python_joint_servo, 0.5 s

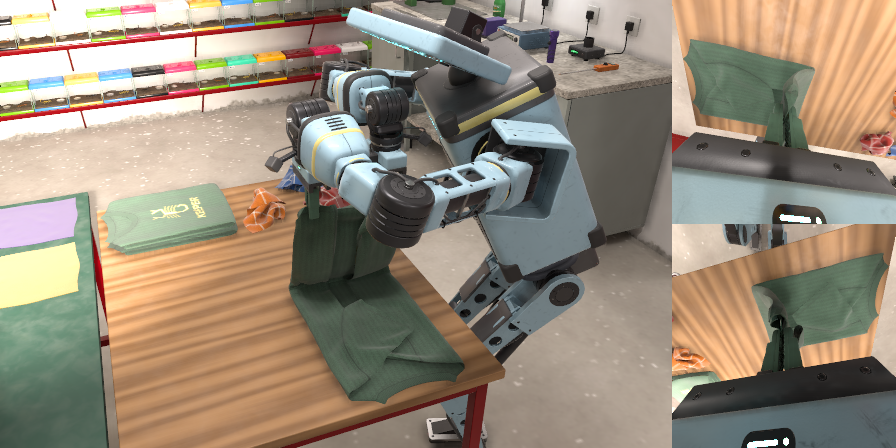R joints 127 -12 -80 96 101 -97 92, 300 143 1049, 1 0 -100, -30 96 0, 4. L joints 124 43 -81 110 101 -101 -95, 459 192 1049, 0 0 -100, 29 -96 0, 6. Torso joints 417. Base. Camera 475 1351 1693, -5 -86 -50, -100 7 -2
right.servo_j([2.210, -0.205, -1.394, 1.678, 1.768, -1.686, 1.611])
right.gripper.move(0.004)
left.servo_j([2.160, 0.753, -1.418, 1.914, 1.759, -1.771, -1.660])
left.gripper.move(0.006)
torso.move(0.417)
base.move(0.000, 0.000, 0.000)

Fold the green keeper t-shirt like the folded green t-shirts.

right.servo_j([2.211, -0.211, -1.395, 1.672, 1.768, -1.688, 1.610])
right.gripper.move(0.000)
left.servo_j([2.159, 0.758, -1.418, 1.918, 1.758, -1.770, -1.663])
left.gripper.move(0.007)
base.move(-0.004, 0.011, 0.000)
